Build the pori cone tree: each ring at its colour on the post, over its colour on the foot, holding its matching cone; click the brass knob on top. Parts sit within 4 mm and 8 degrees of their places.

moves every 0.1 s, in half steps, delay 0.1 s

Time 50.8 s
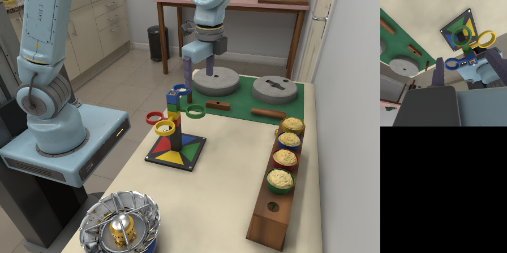C537 R512581406499600501442500419072e433503415

R575546419499418497500
R575550419499416497500
R575548419499418497500
R575548419499418497500
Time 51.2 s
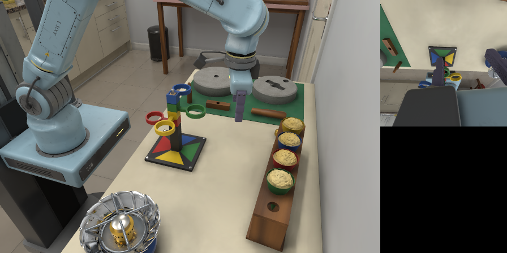C537 R528591389499600501501501400072e449514403

R574546422498420499500
R570544427496424498500
R552534444499442497500
R532522466501464498500
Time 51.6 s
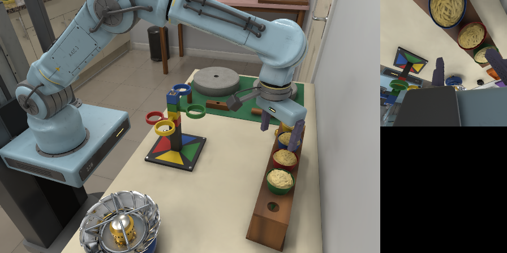C537 R544601372499600500556500417072e464530391

R518510484499482497500
R509504495498492499500
R503502497
hold
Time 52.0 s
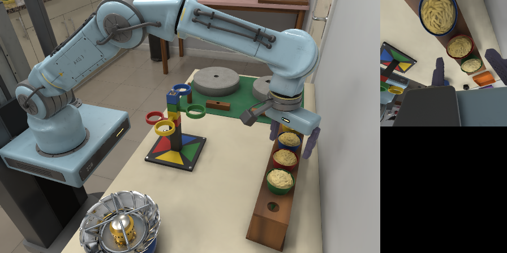C537 R547603369500600500566500425072e468536387

hold
hold
R500512500
R501524498
R499534497
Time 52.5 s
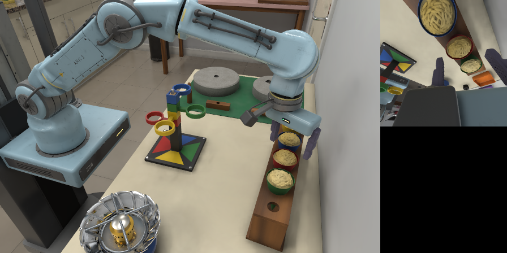C537 R547604369500600500566500425072e468537387

R499538497
R500536500
R500528500
R502514496
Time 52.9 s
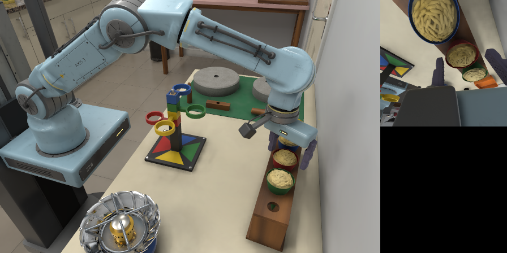C537 R547612368500600500566500425072e470539386

R505504493
hold
R501500498
R501500498500500500485
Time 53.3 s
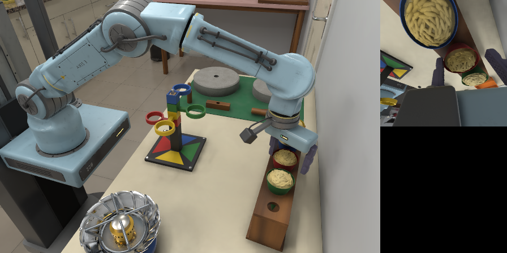C537 R548613368500600500566500425072e470540385

hold
R500500500
hold
R500498500
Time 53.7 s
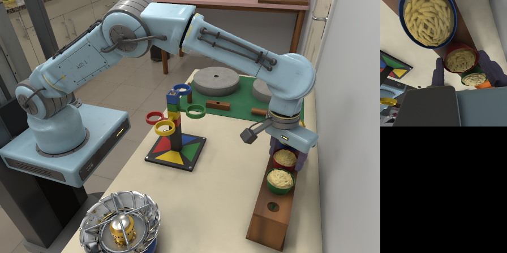C537 R548613367500600500566500425057e471540385

R500488500
R500474500
R500454500
R499436502
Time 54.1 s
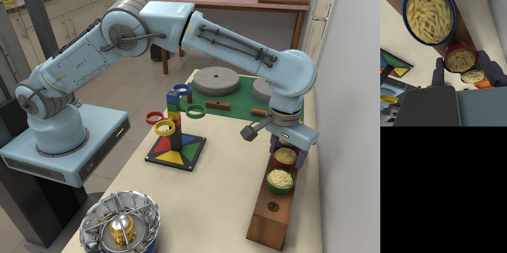C537 R548611367500600500566500424057e470540386

R499424502
R500420500
R500438500
R499460502
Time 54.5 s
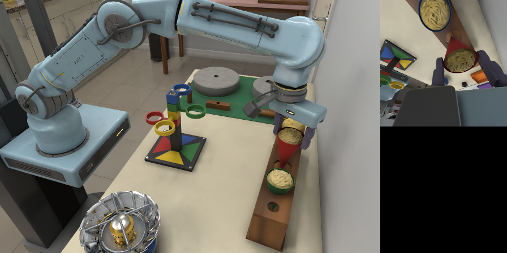C537 R548597367500600500566500424057e468536387

R500482500
hold
hold
hold
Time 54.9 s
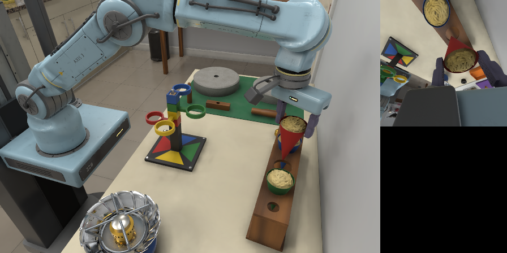C537 R548589367500600500566500425057e468536388

R499484502
R495464502500504500500
R475438507498510499500
R455424514498512499500
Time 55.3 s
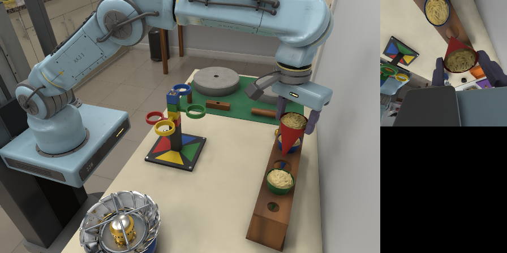C537 R547586368500600500565500424057e468535389

R434436522500512500500
R422464526499512502500
R413478531499512502500
R402478542498512499500
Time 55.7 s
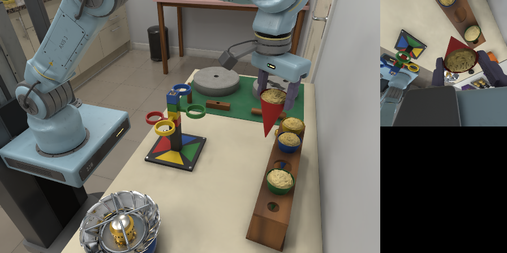C537 R534573372500600499557499418057e455520393

R392478550498514499500
R390478556499514502500
R395480560499514502500
R401480565497514501500
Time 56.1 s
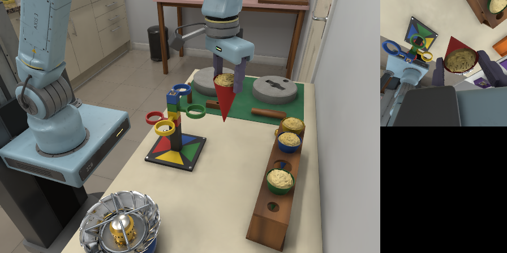C537 R511569382500600498549498413057e432504402

R402480574497514501500
R407480578499512502500
R412480580499512502500
R414480586500514500500
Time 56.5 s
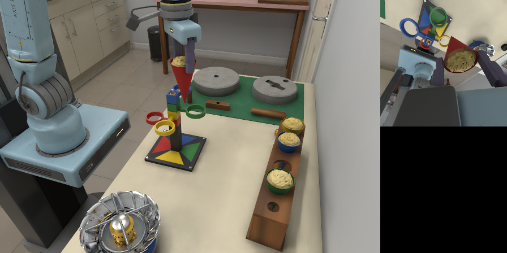C537 R490564397500600496539497408057e410496413

R422498582500516500500
R438540570497516501500
R457578551497516501500
R479598528499516502500
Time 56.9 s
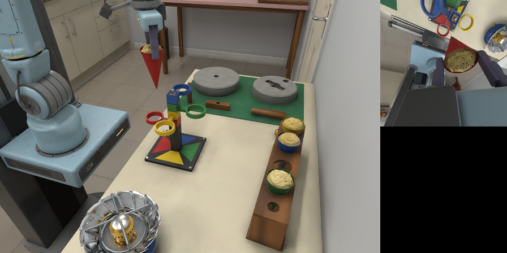C537 R472566414500600495528495404057e393495420

R494592510500512500500
R501566503500508500500
R500538500
R500518500
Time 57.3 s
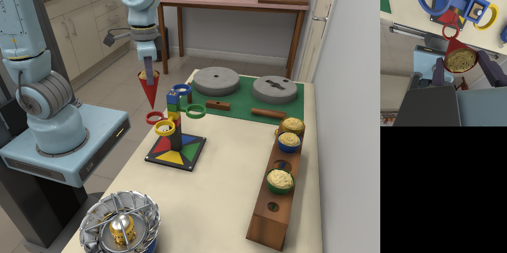C537 R469584418499600494519494402057e397495419

hold
R500500500
hold
hold
hold
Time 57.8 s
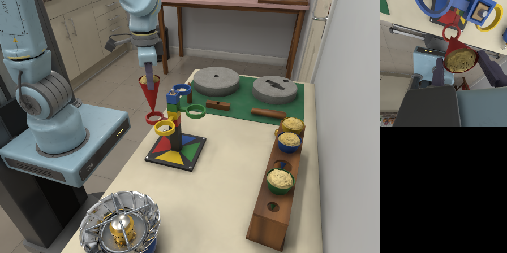C537 R470587418499600494519494402057e399495419

R502516496
R502538494
R503564497
R503582499
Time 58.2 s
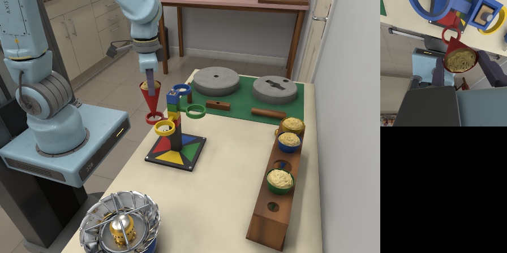C537 R470592417499600494519494402057e401495418

R500576500501502498500
R500556500
R498536499
R500528500
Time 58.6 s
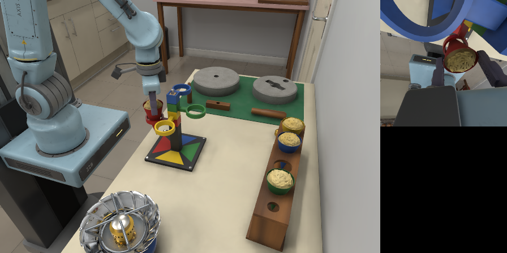C537 R470607417499600495518495402057e413497415

R500516500
R500508500500500500504
hold
R500500500500500500507
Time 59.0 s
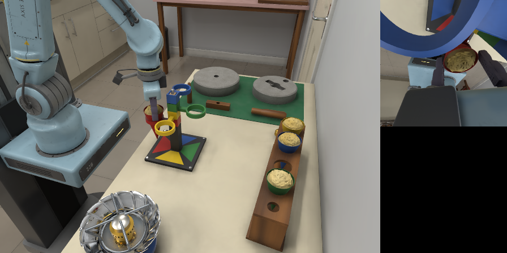C537 R470610417499600495518495402061e416498415

R498500504
R500500506
hold
hold
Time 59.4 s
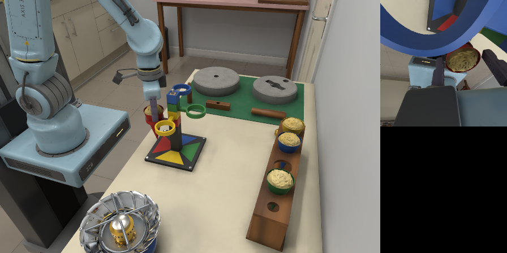C537 R470610418499600495518495402067e416498415

hold
R500484500
R500462500500498500505
R503432499
R512408496500496500500
